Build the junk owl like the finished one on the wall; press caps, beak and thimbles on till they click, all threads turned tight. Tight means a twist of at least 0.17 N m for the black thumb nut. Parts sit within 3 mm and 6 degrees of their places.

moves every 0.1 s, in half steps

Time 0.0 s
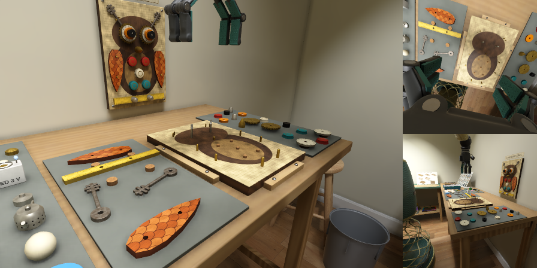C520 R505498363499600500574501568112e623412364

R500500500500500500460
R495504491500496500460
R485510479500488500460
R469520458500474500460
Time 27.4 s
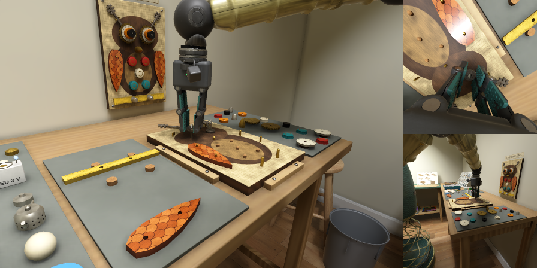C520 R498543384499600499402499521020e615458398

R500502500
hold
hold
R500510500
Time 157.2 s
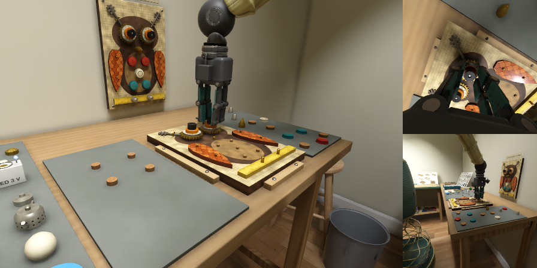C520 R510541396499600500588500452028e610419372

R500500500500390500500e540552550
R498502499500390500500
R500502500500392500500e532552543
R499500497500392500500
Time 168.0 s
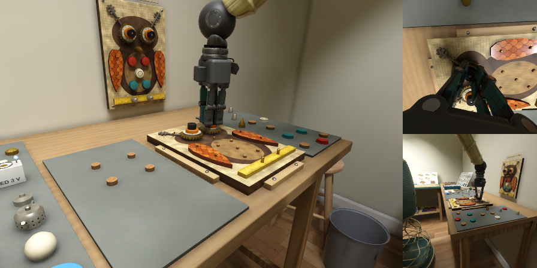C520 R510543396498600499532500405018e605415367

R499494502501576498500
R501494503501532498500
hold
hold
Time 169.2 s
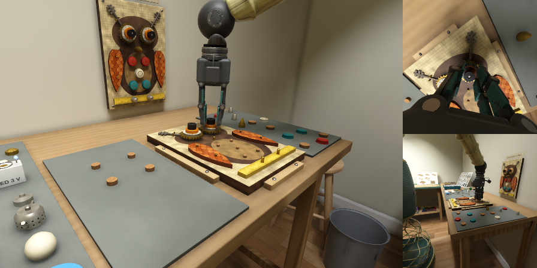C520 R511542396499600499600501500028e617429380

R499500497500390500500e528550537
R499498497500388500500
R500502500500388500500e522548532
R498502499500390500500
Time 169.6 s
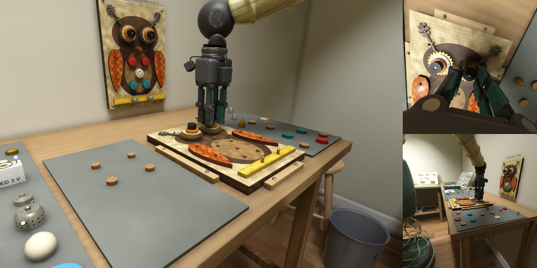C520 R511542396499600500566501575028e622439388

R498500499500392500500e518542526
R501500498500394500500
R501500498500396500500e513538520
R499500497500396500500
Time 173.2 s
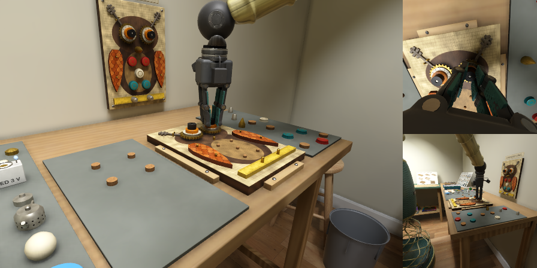C520 R510543396499600500595501532018e620435385

R500498500500606500500e475456466
R500498500500606500500
R499496502500604500500e469454460
R502496501500604500500
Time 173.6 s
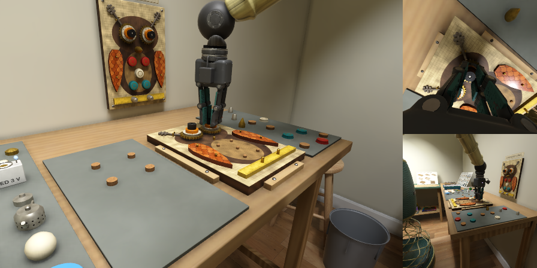C520 R510543396499600499584501446018e614425377

R501496503500604500500e461452452
R502496501501606498500e457454451
R501496503501590498500
R499496502501550498500
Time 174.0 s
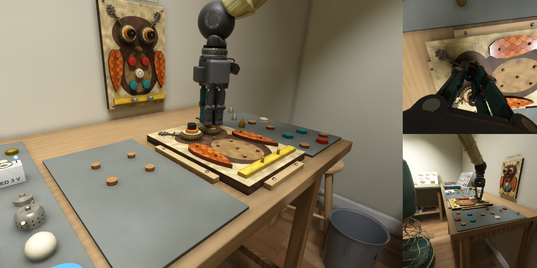C520 R510543396499600499536499407018e606416367

hold
hold
R501496503500540500500
R501496503500572500500e466470461
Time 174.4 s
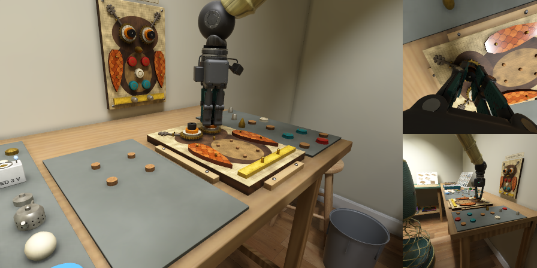C520 R510543396499600498511499401018e603413364

R501496503503556499500
hold
hold
hold
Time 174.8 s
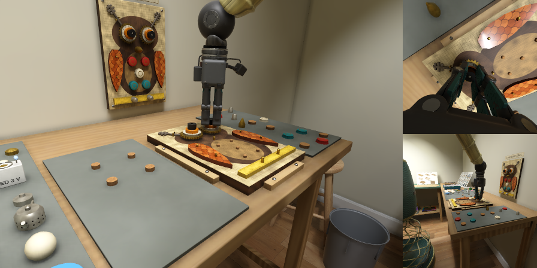C520 R510543396499600499496499400018e599411361

R501496503500504500511
hold
hold
hold
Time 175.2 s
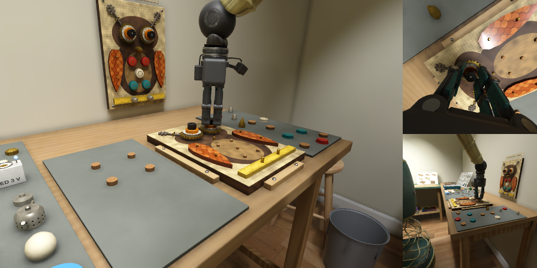C520 R511542396499600499494499400030e600411361

hold
hold
hold
R499482497e496488483
R499466502500496500500e492476467
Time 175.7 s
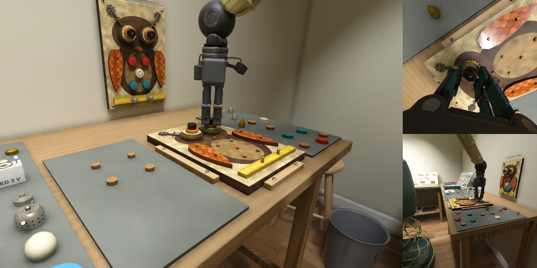C520 R511541396499600499494499400030e599410359

R504464523502476501500e494482476
R508474546502454501509e515504510
R511486560500444500500e535528542
R512494561499440497500e543542556
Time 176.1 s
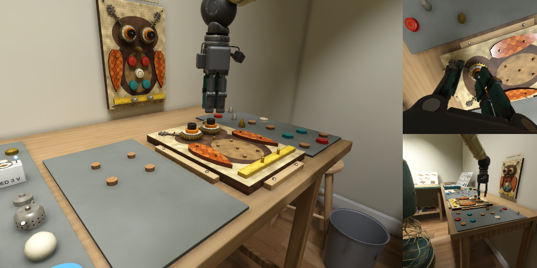C520 R512535404499600499523500403039e602410360

R511494560501438498500e540544557
R509496559502440501500e537544553
R509498559500440500500e534544550
R511502560500440500500e531546547
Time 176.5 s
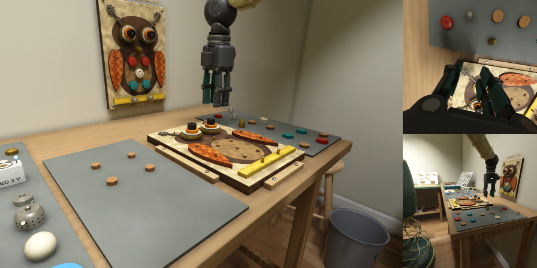C520 R514534418499600499564500423039e611420372

R510500562502438501500e528546543
R511500560502438501500e525546540
R511502560500440500500e521546539
R511506560500440500500e518548537
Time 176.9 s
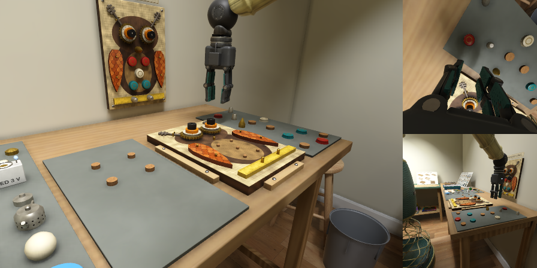C520 R516535430499600499589500455039e616430381

R509508559500440500500e515548534
R509512558502440501500e511546532
R507516548502446501500e507540526
R505520536502456501500e502534522
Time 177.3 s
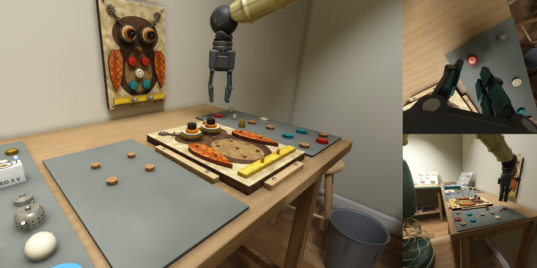C520 R519537444499600499600501503039e619440388

R505518521503468499500e502524516
R501514509502480501500
R499510502500488500500
R498506499500494500500
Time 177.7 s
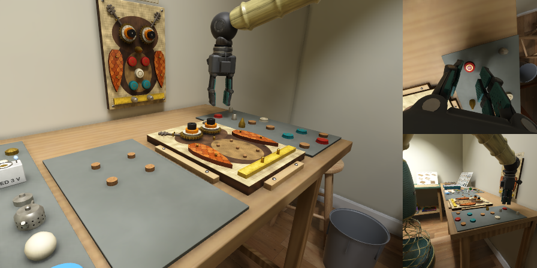C520 R520541447499600499598501521039e619444391

hold
hold
hold
hold
hold
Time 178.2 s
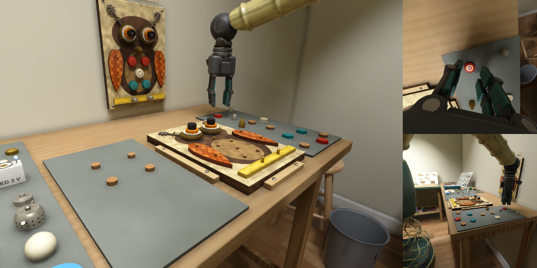C520 R519541447499600500598501522039e619445391

R500512500500498500500
R500528500
R500538500
R499540497
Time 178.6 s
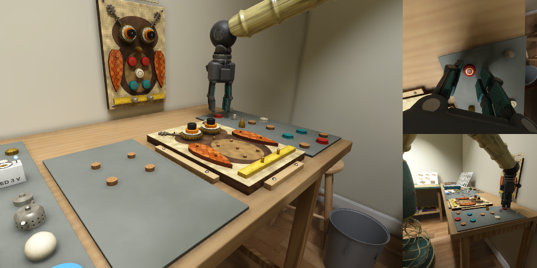C520 R519548447499600499597501523039e618446392

R499530497
R500518500
R500508500
hold
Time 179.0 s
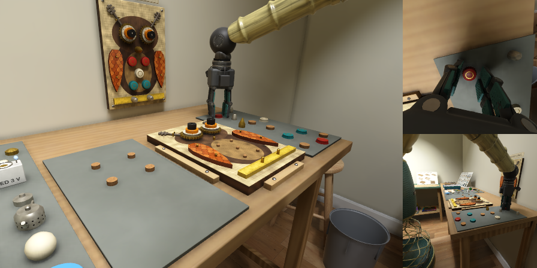C520 R519552447499600499597501523039e617448393

hold
R501498498500500500475
hold
hold
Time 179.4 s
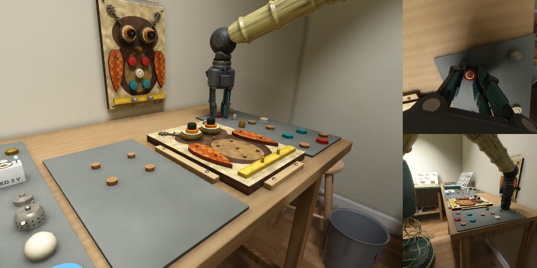C520 R519551447499600499597501523026e617448393

R498498499
hold
hold
hold
R501482498e507498498
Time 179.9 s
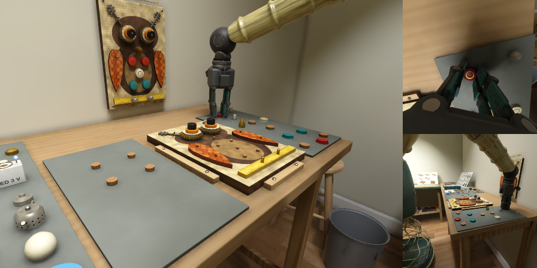C520 R519551447499600499597501523025e617448393

R500462494500498500500e511490494
R501442470500490500500e521474485
R503436443501482498500e532464478
R505448418501478498500e537464478
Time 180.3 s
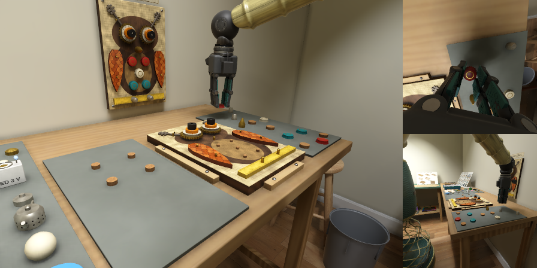C520 R520539439499600500595501532025e622443390

R506468403500478500500
R505486396498478499500
R506494393498478499500e528478483
R504498392498478499500e525484486
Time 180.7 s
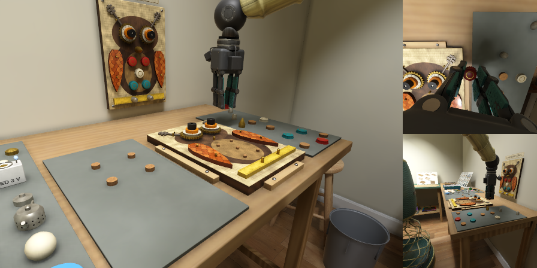C520 R521536416499600501588500547025e629436385

R505500395498478499500e520484487
R505502395498478499500e516484487
R505504395498478499500e512484485
R506510399498478499500e506486490
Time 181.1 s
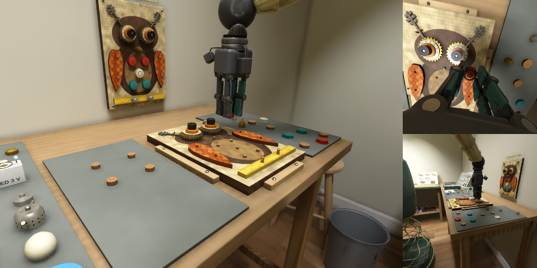C520 R522537393499600501579500561025e633432382

R504514409498480499500e501490492
R504520431498486499500e496496499
R502522456498490499500e493502502
R501520477497492501500
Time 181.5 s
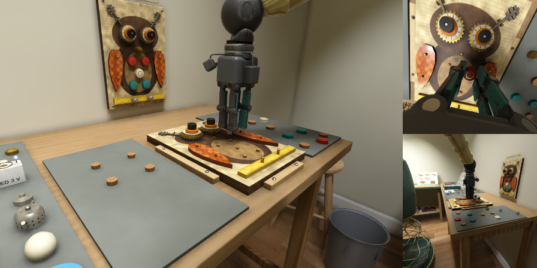C520 R523541380500600500572500569025e632430381

R501518487
R500512496500498500500
R499506497
hold
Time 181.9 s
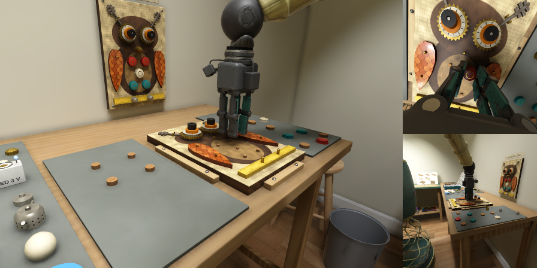C520 R523543379499600500571501570025e631431381

R500500500
hold
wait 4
R500506500
R498512499
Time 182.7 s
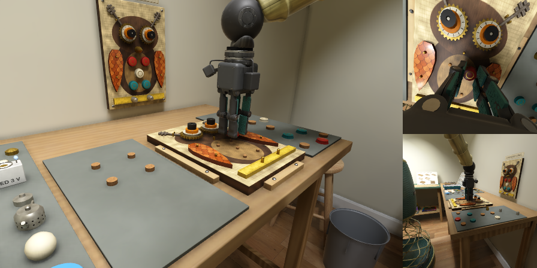C520 R523544379499600500571501570025e631431381

R498514499
R500514500
R500512500
R500512500
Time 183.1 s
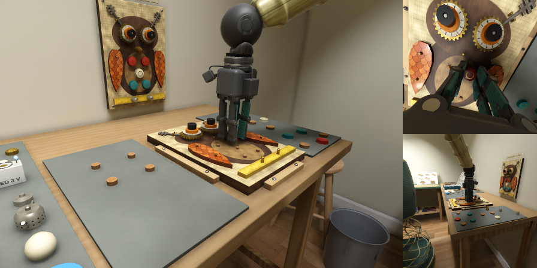C520 R523546379499600500571501570025e629432382

R500514500
R500516500
R500524500e494512510
R500532500
